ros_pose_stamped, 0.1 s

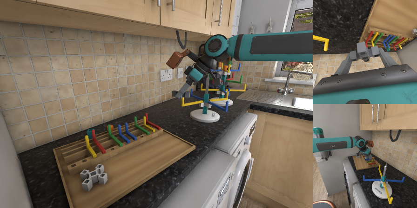R 649 313 203, 43 42 -80, -68 73 1, 77. Base. Camera 132 698 363, 85 -43 -31, -46 -89 -2
pose: {position: {x: 0.6493, y: 0.3133, z: 0.2029}, orientation: {x: -0.347, y: 0.883, z: 0.120, w: 0.293}}
gripper: {position: 0.0767}
base: {forward: 0.0000, left: 0.0000, turn_left: 0.000}

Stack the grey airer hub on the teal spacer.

pose: {position: {x: 0.6754, y: 0.2391, z: 0.2426}, orientation: {x: -0.337, y: 0.887, z: 0.112, w: 0.295}}
gripper: {position: 0.0669}
